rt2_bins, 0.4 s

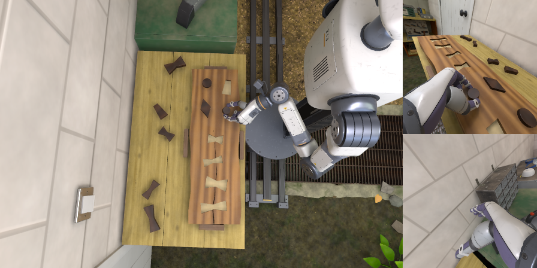R 538 -250 1279, 82 36 -45, 40 -92 1, 96, tips 15 -12 123, 21 106 124, 4 106 125, -13 107 122, -28 104 102. L 383 91 912, 67 -27 -69, -34 -94 3, 17, tips 21 -23 124, 16 -66 126, 7 -45 63, -10 -43 56, -22 -42 51. Base. Camera 492 375 1974, 0 -17 -98, -100 -3 1

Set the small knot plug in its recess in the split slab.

0 128 128 128 128 128 128 0 128 128 128 128 128 128 128 128 128 128 128 128 128 128 128 129 127 131 127 127 128 185 125 132 128 127 119 128 128 129 134 128 130 132 128 129 131 128 128 128
